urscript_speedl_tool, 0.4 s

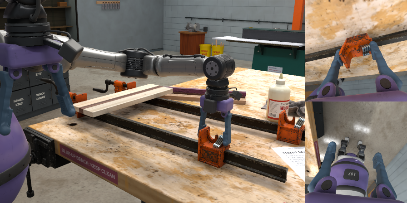R -187 182 513, 0 100 0, -68 0 -73, 100. L 183 386 920, -1 100 1, 76 2 -65, 70. Camera 466, 0 29 96, 100 0 0

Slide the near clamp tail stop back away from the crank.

speedl(in_tool([0.000, 0.000, 0.000, 0.00, 0.00, 0.00]), a=5) # right
rq_move(0) # right
speedl(in_tool([-0.003, 0.213, 0.000, -0.01, -0.01, -0.01]), a=5) # left
rq_move(115) # left
